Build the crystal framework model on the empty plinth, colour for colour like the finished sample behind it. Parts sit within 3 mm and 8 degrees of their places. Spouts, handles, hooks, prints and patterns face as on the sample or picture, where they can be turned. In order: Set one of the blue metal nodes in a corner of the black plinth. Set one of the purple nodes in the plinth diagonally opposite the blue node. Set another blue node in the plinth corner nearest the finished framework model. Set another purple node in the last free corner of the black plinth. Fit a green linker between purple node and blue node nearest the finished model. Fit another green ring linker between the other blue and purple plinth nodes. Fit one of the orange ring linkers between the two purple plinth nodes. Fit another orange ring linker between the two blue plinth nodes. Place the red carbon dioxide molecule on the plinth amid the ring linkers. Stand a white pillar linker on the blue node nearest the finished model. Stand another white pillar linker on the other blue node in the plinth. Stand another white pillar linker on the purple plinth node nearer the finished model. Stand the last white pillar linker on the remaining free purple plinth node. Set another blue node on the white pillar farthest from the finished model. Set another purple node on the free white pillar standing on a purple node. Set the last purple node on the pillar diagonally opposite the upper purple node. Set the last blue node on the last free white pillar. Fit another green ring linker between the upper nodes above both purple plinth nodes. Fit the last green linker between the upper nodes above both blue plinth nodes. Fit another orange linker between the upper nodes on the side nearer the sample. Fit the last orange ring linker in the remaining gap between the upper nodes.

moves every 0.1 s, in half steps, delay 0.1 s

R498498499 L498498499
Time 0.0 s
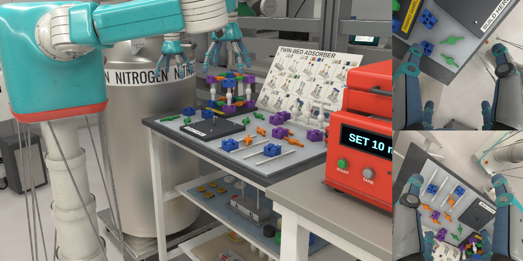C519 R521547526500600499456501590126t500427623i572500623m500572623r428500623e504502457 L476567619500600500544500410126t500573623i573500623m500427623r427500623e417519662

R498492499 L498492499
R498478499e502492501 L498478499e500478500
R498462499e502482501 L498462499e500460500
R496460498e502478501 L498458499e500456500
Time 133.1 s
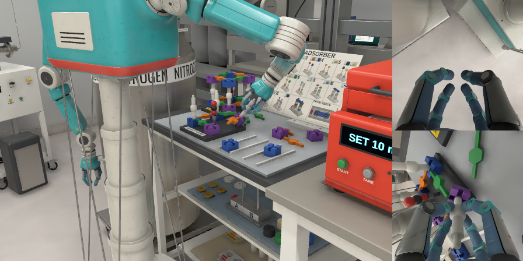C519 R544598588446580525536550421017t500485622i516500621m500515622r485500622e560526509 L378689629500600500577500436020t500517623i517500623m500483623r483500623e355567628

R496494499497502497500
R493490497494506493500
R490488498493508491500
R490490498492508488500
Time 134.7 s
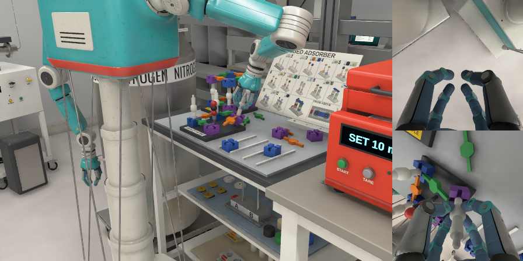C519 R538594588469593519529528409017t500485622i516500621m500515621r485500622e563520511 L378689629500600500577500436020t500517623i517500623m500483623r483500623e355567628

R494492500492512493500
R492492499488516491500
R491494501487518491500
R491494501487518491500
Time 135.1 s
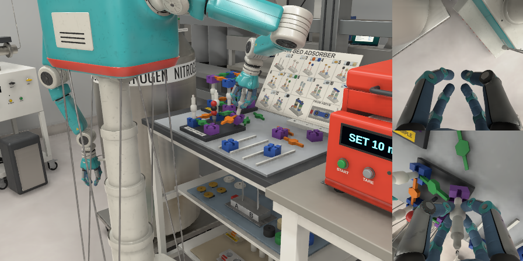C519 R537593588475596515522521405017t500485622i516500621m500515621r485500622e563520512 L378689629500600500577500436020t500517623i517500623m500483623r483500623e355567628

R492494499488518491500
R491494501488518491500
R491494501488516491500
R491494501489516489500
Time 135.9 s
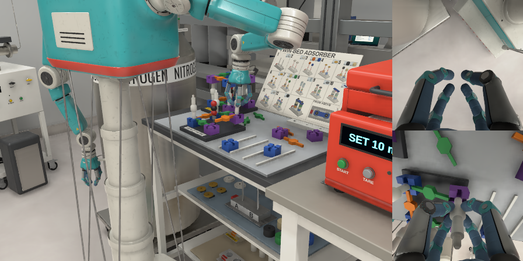C519 R534592589492600501497501400017t500485622i516500621m500515621r485500622e563521521 L378689629500600500577500436020t500517623i517500623m500483623r483500623e355567628

R497496501497504497500
hold
hold
hold
R497498503498498499500
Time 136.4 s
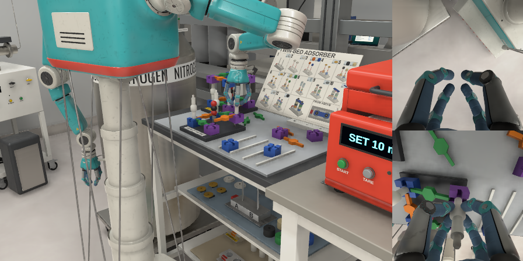C519 R534592589495600499494499400017t500485622i516500621m500515621r485500622e562522524 L378689629500600500577500436020t500517623i517500623m500483623r483500623e355567628

R495500507494498498500
R495502509494498498500
R492502510494496498500
R493500508494496498500
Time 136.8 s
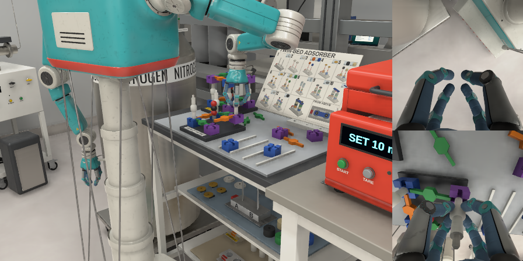C519 R533593590496600495496495400017t500485622i516500621m500515621r485500622e562522527 L378689629500600500577500436020t500517623i517500623m500483623r483500623e355567628

R493500506496498500500
R495502509496498500500
R495502507496498499500
hold
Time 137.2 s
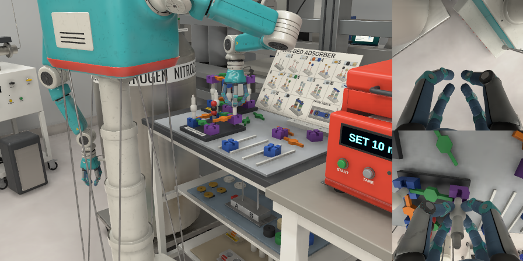C519 R532593592497600491498491400017t500485622i516500621m500515621r485500622e561523531 L378689629500600500577500436020t500517623i517500623m500483623r483500623e355567628

hold
hold
R500498500500498500500
R500502500
R500504500
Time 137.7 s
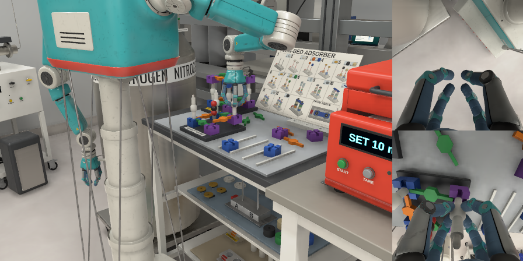C519 R532594592497600491499491400017t500485622i516500621m500515621r485500622e561524532 L378689629500600500577500436020t500517623i517500623m500483623r483500623e355567628

R498506499
R498506499
R497508501
R497508501m500467474
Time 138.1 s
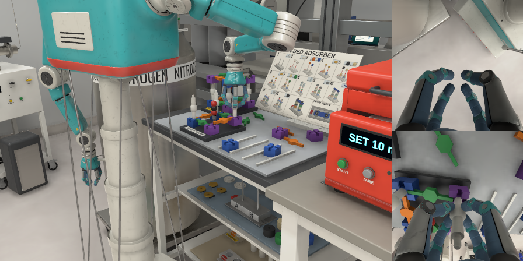C519 R532595592497600491499491400017t500485621i516500621m500515621r485500621e561524532 L378689629500600500577500436020t500517623i517500623m500483623r483500623e355567628

R497508501
R498508499
R498508499
hold
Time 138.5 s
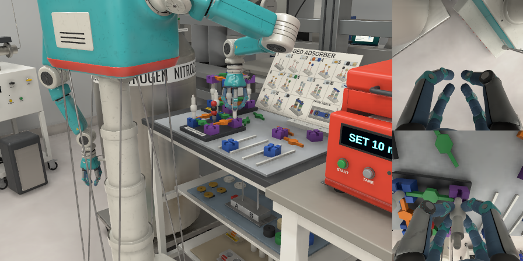C519 R532597592497600491499491400017t500485621i516500621m500515621r485500622e560525532 L378689629500600500577500436020t500517623i517500623m500483623r483500623e355567628

hold
hold
R501502498502500501500
R500502496504500501500
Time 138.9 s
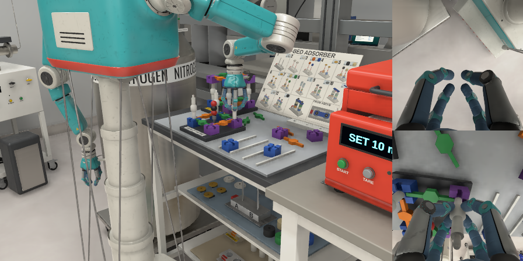C519 R532598592497600491499491400017t500485621i516500621m500515621r485500622e560525532 L378689629500600500577500436020t500517623i517500623m500483623r483500623e355567628

R498502493508500501500
R499504491509500499500
R501504492509500499500
R500506494508500501500
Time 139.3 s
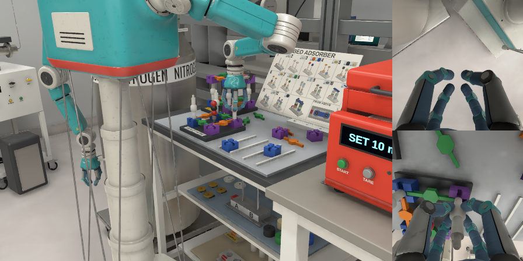C519 R532598591497600497499497400017t500485621i516500621m500515621r485500621e560525529 L378689629500600500577500436020t500517623i517500623m500483623r483500623e355567628

R500506494506500500500
R500506494
Rt500525483r534499473
hold
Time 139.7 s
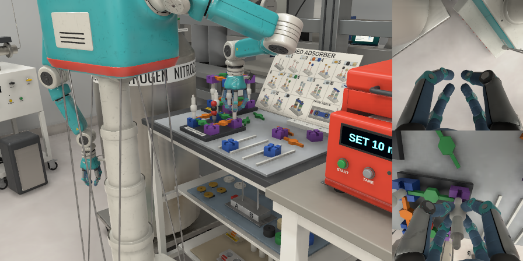C519 R532598591497600501499501400017t500485621i516500621m500515621r485500621e561525526 L378689629500600500577500436020t500517623i517500623m500483623r483500623e355567628

hold
Rt500516491i479500488m500477486r523500486
R501504496t500503498i496500498m500496498r505500498
R500500496t500499500i501500500m500501500r499500500
R500496496t500498500i502500500m500502500r498500500
R501484496t500497500i503500500m500503500r497500500e506486500
R501466498t500495500i505500500m500505500r494500500
R500446500t500494501i506500501m500506501r493500501
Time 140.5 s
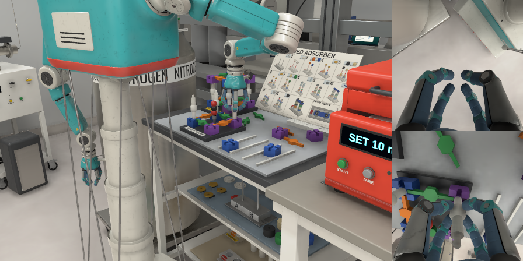C519 R532597590497600500499500400023t500481622i519500622m500518622r482500622e561524526 L378689629500600500577500436020t500517623i517500623m500483623r483500623e355567628

R498436499m500506501
R498442499t500497501m500504501
R501458498i502500501r498500500
R501478498
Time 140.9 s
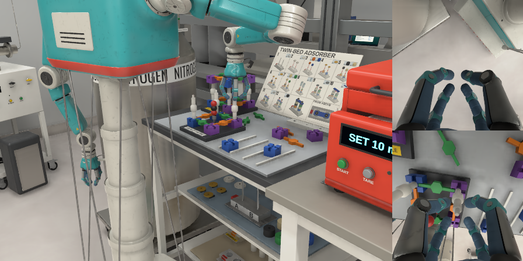C519 R532585591497600501499501400035t500476623i524500622m500524623r476500623e564518526 L378689629500600500577500436020t500517623i517500623m500483623r483500623e355567628

Rt500499500r499500500
hold
hold
R497484503t500509500i492500500m500492500r508500500
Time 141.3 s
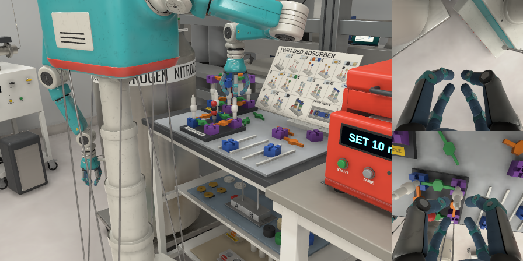C519 R532582590497600500499500400037t500474623i525500623m500525623r475500623e564517526 L378689629500600500577500436020t500517623i517500623m500483623r483500623e355567628

R493470506500502500500t500512500i488500500m500489500r511500500
R486472518501504498500t500512500i488500500m500488500r512500500
R478484528501506498500t500504498i494500498m500495498r506500498
R473504537500508500500t500515492i479500488m500479488r521500488
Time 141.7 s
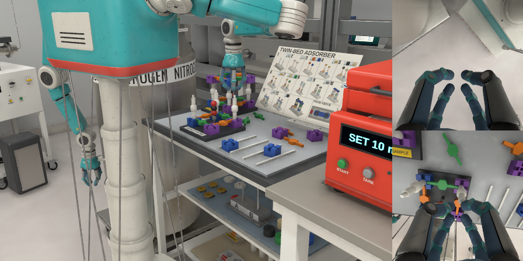C519 R529578594498600501496501400014t500487623i514500623m500514623r486500623e564516530 L378689629500600500577500436020t500517623i517500623m500483623r483500623e355567628

R473524537498508499500t500502499i496500498m500497499r503500499
R478548530499510497500t500512494i483500490m500483491r517500491
R483564521501512496500t500505498i492500496m500492496r508500496
R489574513501512498500t500499501i501500501m500501501r498500501
